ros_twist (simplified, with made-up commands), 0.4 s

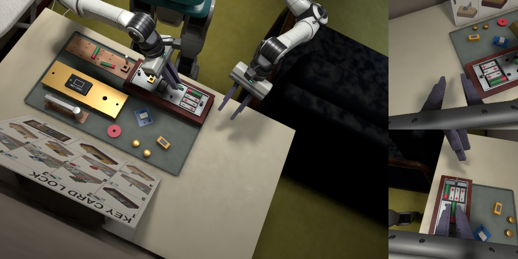R 480 111 124, 9 49 -87, 98 -20 -1, 14. L 530 306 123, 48 -21 -85, -41 -91 0, 41. Base. Camera 944 121 1044, -33 9 -94, -21 96 16

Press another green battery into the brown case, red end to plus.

right_twist: {linear: {x: 0.053, y: 0.150, z: -0.064}, angular: {x: 0.01, y: -0.01, z: -0.02}}
right_gripper: {position: 0.009}
left_twist: {linear: {x: 0.000, y: 0.000, z: 0.000}, angular: {x: 0.00, y: 0.00, z: 0.00}}
left_gripper: {position: 0.041}
cmd_vel: {linear: {x: 0.000, y: 0.000}, angular: {z: 0.000}}
